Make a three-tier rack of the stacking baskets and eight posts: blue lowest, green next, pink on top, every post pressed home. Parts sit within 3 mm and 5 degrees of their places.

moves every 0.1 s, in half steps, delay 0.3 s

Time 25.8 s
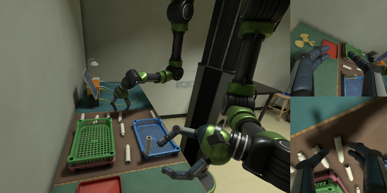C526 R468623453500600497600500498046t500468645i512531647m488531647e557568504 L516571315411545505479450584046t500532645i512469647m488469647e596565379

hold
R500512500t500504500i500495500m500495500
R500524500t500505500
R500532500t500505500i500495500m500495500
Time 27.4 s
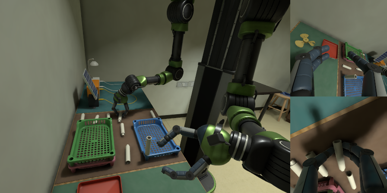C526 R468631454500600497600500497017t500482646i512516647m488518647e556568504 L517571315411545505479450584046t500532645i512469647m488469647e596565379

Rt500526486i500481491m500480491
R501494503t500525487
R501488503t500524488i500480491m500479491
R502476501502498501500t500523489
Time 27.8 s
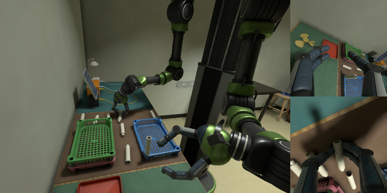C526 R468631453500600497600500497014t500484644i512515646m488516646e556569504 L516571315411545505479450584046t500532645i512469647m488469647e596565379

R502466501506496502500
R510458497517488506500
R519454494526482509500
R531452490534476512500
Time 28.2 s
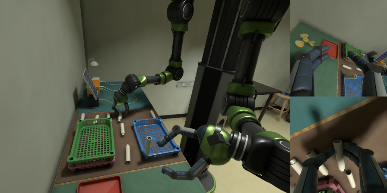C526 R468629453500600497600500498014t500485644i512515646m488516646e556568504 L516571315411545505479450584046t500532645i512469647m488469647e596565379

R543452487538472513500
R551452486537470515500
R561452483535468515500
R567452483533466516500
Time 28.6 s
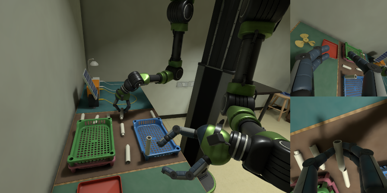C526 R471622453494599511600505508014t500485644i512515646m488516646e556568505 L516571315411545505479450584046t500532645i512469647m488469647e596565379

R572454483533464516500
R576456482531464515500
R577460480530462517500
R579462481528462516500
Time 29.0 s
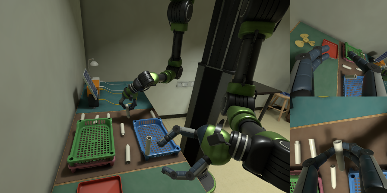C526 R480615450482594528596510527014t500485644i512515646m488516646e557568509 L517571315411545505479450584046t500532645i512469647m488469647e596565379

R579464481528462518500
R578466483526462518500
R578468483525462519500
R577470485524462521500
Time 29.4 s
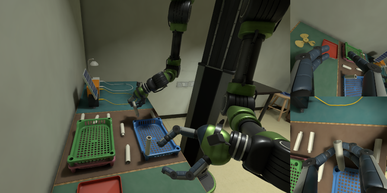C526 R491608447466586537587513548014t500485644i512515646m488516646e556567515 L517571315411545505479450584046t500532645i512469647m488469647e596565379

R577474485524460521500
R575476486522462522500
R573480485521462524500
R571482485522464527500
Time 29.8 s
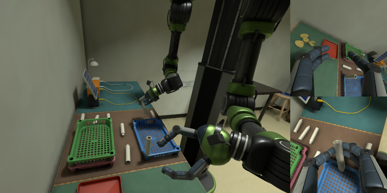C526 R503603445449576540573514567014t500485644i512515646m488516646e552567520 L517571315411545505479450584046t500532645i512469647m488469647e596565379

R570486487522466529500
R569488486523470531500
R566492487522472533500
R562498488523476538500
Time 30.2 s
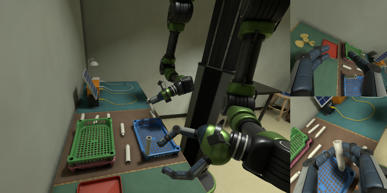C526 R514600442431563536555514582014t500485644i512515646m488516646e545566521 L516571315411545505479450584046t500532645i512469647m488469647e596565379

R555502490524482540500
R546508491523488542500
R539512492523494542500
R529518495525500543500
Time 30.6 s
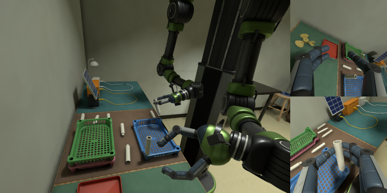C526 R524598440416544530539513591014t500485644i512515646m488516646e541567517 L516571315411545505479450584046t500532645i512469647m488469647e596565379

R520520497526504541500
R513526498520506533500
R506530500514504522500
R501524503508504513500t500522490i500479490
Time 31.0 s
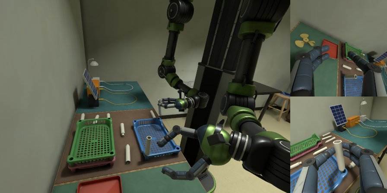C526 R530600438407519532534509594014t500485644i512515646m488516646e543568509 L517571315411545505479450584046t500532645i512469647m488469647e596565379

R501514503504502506500
hold
R501502503
hold
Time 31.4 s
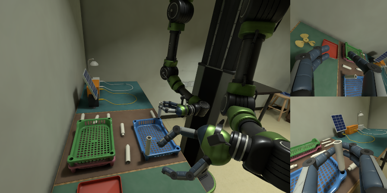C526 R531603438406504535535506594014t500485644i512515646m488516646e547569503 L517571315411545505479450584046t500532645i512469647m488469647e596565379

hold
R499502502499500497500
R499506502
R499510502499500497500
R499512502
R499512502
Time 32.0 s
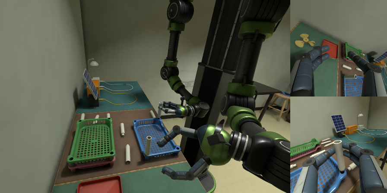C526 R531604438406504535535506593014t500484644i512515646m488516646e548569502 L517571315411545505479450584046t500532645i512469647m488469647e596565379

R499514502
R501516503
R501520503
R501524503
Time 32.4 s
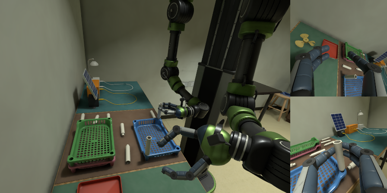C526 R530606438406505535535505593014t500484644i512515646m488516646e548569502 L517571315411545505479450584046t500532645i512469647m488469647e596565379

R501526503
R501524503
R499528502
Rt500524488i500481491
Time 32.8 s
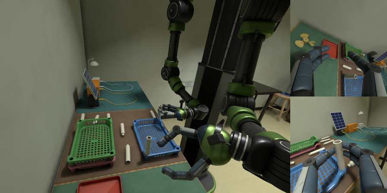C526 R530609438406505535535506593014t500484644i512515646m488516646e549569501 L517571315411545505479450584046t500532645i512469647m488469647e596565379

R497522503
R497504503
R499494504
R499486504
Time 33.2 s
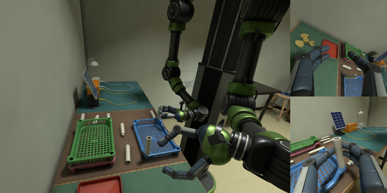C526 R531611438406504535535506593014t500484644i512515646m488516646e549569499 L517571315411545505479450584046t500532645i512469647m488469647e596565379

R499482504
R499482502
hold
hold
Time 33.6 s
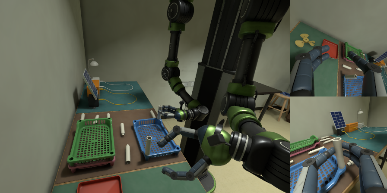C526 R530610438406505535535505593014t500484644i512515646m488516646e549569500 L517571315411545505479450584046t500532645i512469647m488469647e596565379

R501496503
hold
hold
R501508503t500519492i500486495m500484494
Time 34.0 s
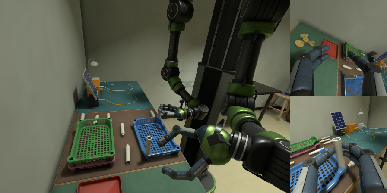C526 R530609438406505535535505593014t500484644i512515646m488516646e548569501 L517571315411545505479450584046t500532645i512469647m488469647e596565379

R501518503t500506497i500495498m500494498
Rt500499500i500501500m500501500
Rt500498500i500502500m500502500
Rt500497500i500503500m500503500
R504496501t500496500i500503500m500504500
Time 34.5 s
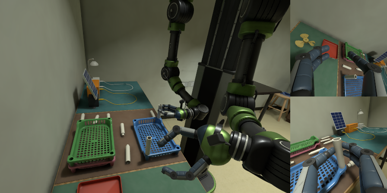C526 R530609438406505535535505593015t500484644i512515646m488517647e549569500 L516571315411545505479450584046t500532645i512469647m488469647e596565379

R516480497499500497500t500487501i500513500m500512500
R531466492496502494500
R529460491486506486500
R519462494476510477500t500496500
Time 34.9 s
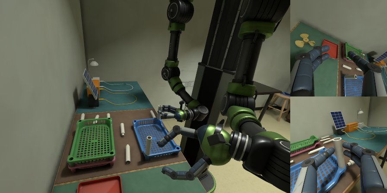C526 R530611438406505535535505593021t500481644i512518646m488520647e549569500 L517571315411545505479450584046t500532645i512469647m488469647e596565379

R507464498471514469500t500498500
R499468502468516463500
R496468505468516463500
R495470507468516463500
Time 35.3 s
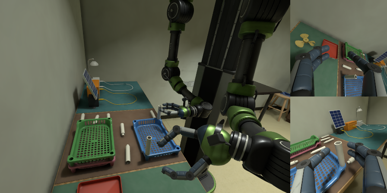C526 R534606436408513537538508592044t500469645i512530647m488531647e549569500 L517571315411545505479450584046t500532645i512469647m488469647e596565379

R494472511468516463500
R491472514466518463500
R490474518466518463500
R486476521467518461500
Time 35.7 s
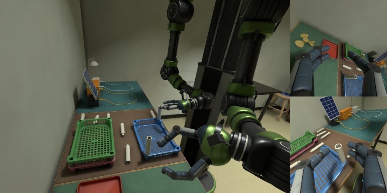C526 R534601436416537540548515587045t500468645i512531647m488531647e547569503 L516571315411545505479450584046t500532645i512469647m488469647e596565379

R482480526469518462500
R481482531469518462500
R476488538470520464500
R474492544470520464500
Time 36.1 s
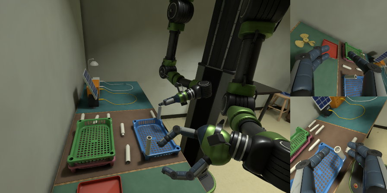C526 R533598438431561539559518578045t500468645i512531647m488531647e545568509 L517571315411545505479450584046t500532645i512469647m488469647e596565379

R470500549470524466500
R466506554470526466500
R464516559471530467500
R465526562473532469500
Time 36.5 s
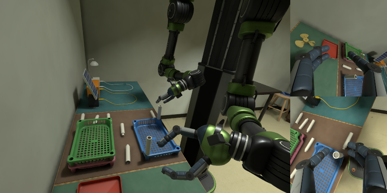C526 R530596443449579533571516569045t500468645i512531647m488531647e543567518 L517571315411545505480450584046t500532645i512469647m488469647e596565379

R467536563472534471500
R469546563471534473500
R474556561471536475500
R480566557470536477500
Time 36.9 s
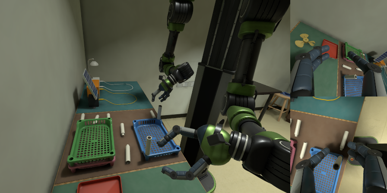C526 R524599451470592526583511554045t500468645i512531647m488531647e546563531 L516571315411545505480450584046t500532645i512469647m488469647e596565379

R489578549467534480500
R497588539464530481500
R505586529469522485500
R509574518474514489500
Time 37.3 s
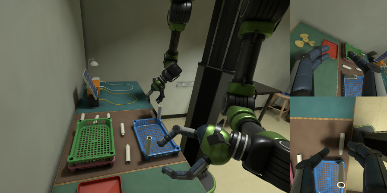C526 R520607460489598516593505536045t500468645i512531647m488531647e556558543 L516571315411545505479450584046t500532645i512469647m488469647e596565379

R507550509
hold
hold
hold
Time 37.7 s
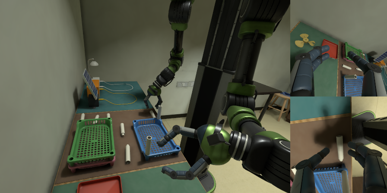C526 R520620465499600500597501522045t500468645i512531647m488531647e569553548 L517571315411545505479450584046t500532645i512469647m488469647e596565379

hold
hold
R502514501t500505500i500495500m500494499
R502526501500498500500
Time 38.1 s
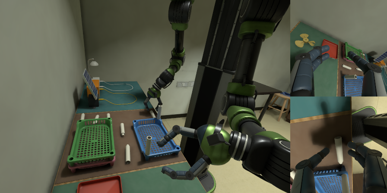C526 R520624465500600497598500521045t500468645i512531647m488531647e571552549 L516571315411545505479450584046t500532645i512469647m488469647e596565379

R500536500i500495500
R500536500t500505500i500495500m500495500
R500530500t500505500i500495500
R502522501i500495500m500496500
R502514501t500505500i500495500m500496500
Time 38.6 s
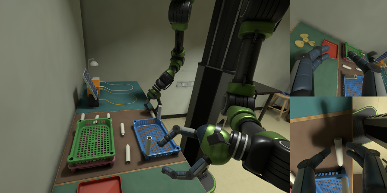C526 R520627465500600497598500522036t500473645i512526646m488526646e570552548 L516571315411545505479450584046t500532645i512469647m488469647e596565379

Rt500504500i500495500m500496500
Rt500504500i500495500m500496500
Rt500505500i500495500m500496500
R501500503i500495500m500496500
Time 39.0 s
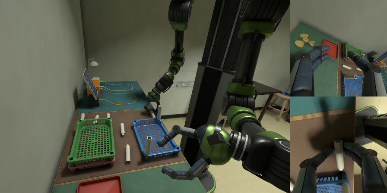C526 R520631465501600497598500522026t500478645i512521646m488522646e570553547 L516571315411545505479450584046t500532645i512469647m488469647e596565379

Rt500499500i500499500m500496500
Rt500501500m500499500
Rt500511496i500492497m500493498
Rt500521491i500485494m500487495
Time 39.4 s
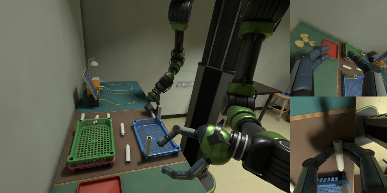C526 R520631465501600497598500522018t500482646i512517647m488518646e570553547 L517571315411545505479450584046t500532645i512469647m488469647e596565379

Rt500526486i500479491m500481491
R501496503t500524488
R501488503i500478490m500480491
R500472506502498501500
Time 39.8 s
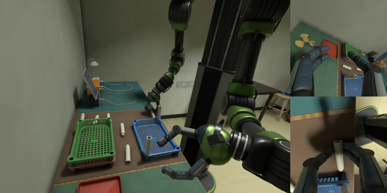C526 R520632465501600497598500522015t500484645i512516647m488517647e570553547 L516571315411545505479450584046t500532645i512469647m488469647e596565379

R498456512505496504500
R499436521511486510500
R499420527517476517500
R501416522520466522500
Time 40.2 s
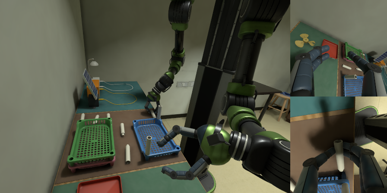C526 R520630465500600497598500522014t500485644i512516646m488517646e570553548 L516571315411545505479450584046t500532645i512469647m488469647e596565379

R502420511520460522500
R507428498515458522500
R511436487514456522500
R514442477512454521500
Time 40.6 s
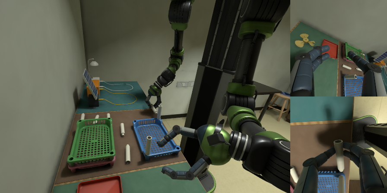C526 R520619469493600504594505532014t500485644i512516646m488517646e567550553 L517571315411545505479450584046t500532645i512469647m488469647e596565379

R515446469510454520500
R517448464507454522500
R520450456505454523500
R523450447502454524500
